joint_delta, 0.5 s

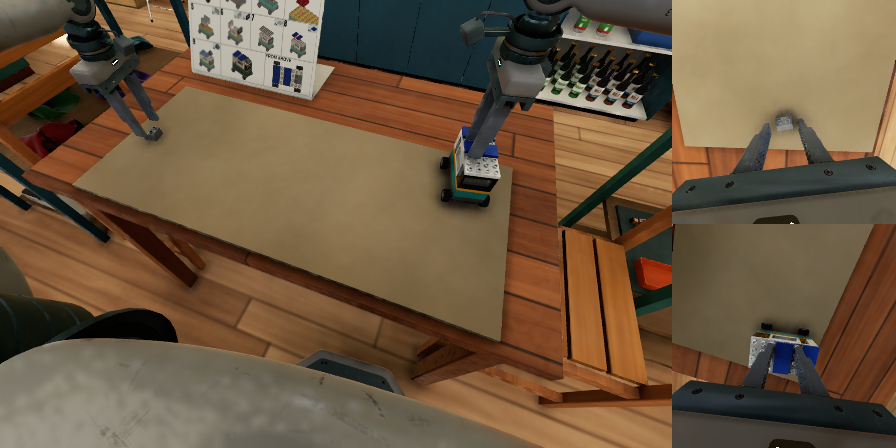R joints 103 29 -98 97 -79 87 -29, 615 -122 133, 0 0 -100, 99 10 0, 40. L joints 101 72 -105 79 94 -85 -79, 571 636 52, 0 0 -100, -100 -9 0, 50. Torso joints 553. Base. Camera 123 21 515, 52 15 -84, 27 -96 0

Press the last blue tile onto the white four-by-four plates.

R508499506497509510498473 B500500500
